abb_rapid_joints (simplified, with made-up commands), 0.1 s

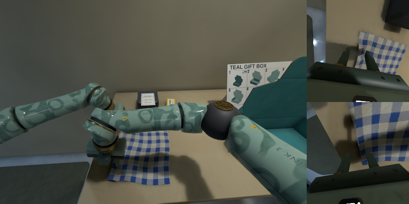R joints 95 -9 -94 85 -127 94 67, 408 159 35, 0 15 -99, 0 -99 -15, 44. L joints 89 40 -82 94 -130 84 31, 602 166 36, 25 -20 -95, 0 -98 21, 44. Torso joints 226. Base. Head 0 38. Camera 204 1 472, 79 0 -61, 0 -100 0
T_ROB_R: MoveAbsJ [95.5,-9.5,-93.6,85.0,-126.5,94.1,66.8], v10, fine, tool0;
T_ROB_R: g_MoveTo 43.7;
T_ROB_L: MoveAbsJ [89.0,39.9,-82.3,93.6,-130.4,84.3,31.4], v10, fine, tool0;
T_ROB_L: g_MoveTo 43.7;
Set_torso [225.6];
Set_base [0.0,0.0,0.0];
Set_head [0.0,37.8];

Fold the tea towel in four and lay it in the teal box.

T_ROB_R: MoveAbsJ [100.1,-8.4,-93.5,87.2,-123.9,97.2,61.4], v200, fine, tool0;
T_ROB_L: MoveAbsJ [93.8,39.5,-84.6,94.7,-129.9,88.6,24.6], v200, fine, tool0;
Set_base [-0.1,-0.1,0.0];
